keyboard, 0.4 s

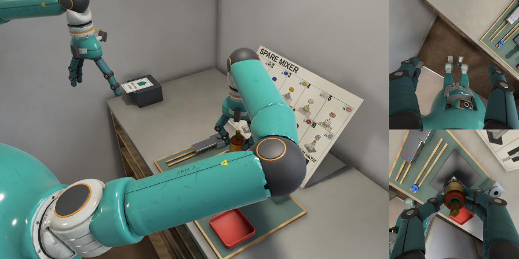R 102 553 638, 0 100 0, 96 0 -28, 32, tips 0 -25 144, 12 24 146, -12 24 146. L -289 433 754, 0 100 0, 89 0 -45, 126, tips 0 75 145, 12 -74 147, -12 -74 147. Base. Camera 714, -2 62 78, 100 3 0

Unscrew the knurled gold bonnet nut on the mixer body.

R> s1 q50 x14
